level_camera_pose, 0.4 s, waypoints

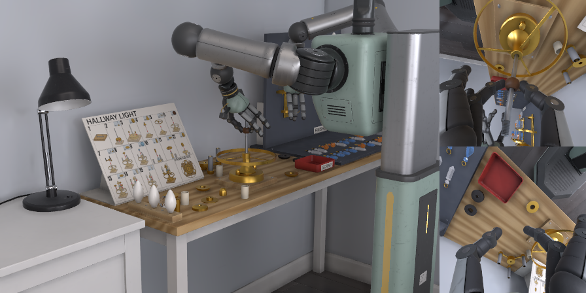R 275 416 2319, 0 100 1, 3 1 -100, 37, tips 0 -28 145, 23 103 129, 0 27 146, -23 102 129. L 89 431 2145, 36 88 32, -78 9 61, 21, tips 0 19 145, 23 -78 145, 0 -19 147, -23 -79 145. Base. Camera 630, 0 23 97, 100 0 0
R569604830500600501503501400037t500500500i500500500m500500500r500500500 L522608786536588532422509561021t500500500i500500500m500500500r500500500 B500500500

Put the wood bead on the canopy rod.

R569604830500600500503500400037m500499500 L522623786539585535421510561006t500491497m500515495r500499500
